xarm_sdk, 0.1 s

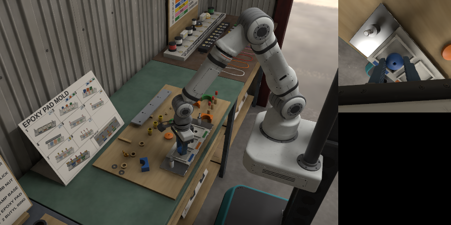R 413 273 68, -1 0 -100, 75 -66 -1, 35. Base. Camera 96 1122 986, 31 -71 -63, -92 -40 0
arm.set_servo_cartesian([412.6, 272.6, 67.5, -179.7, 0.3, 48.8])
arm.set_gripper_position(273)
base.move(0.0, 0.0, 0.0)

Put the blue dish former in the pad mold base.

arm.set_servo_cartesian([413.3, 274.0, 62.0, -179.7, 0.3, 48.7])
arm.set_gripper_position(231)
base.move(0.1, 0.0, 0.0)
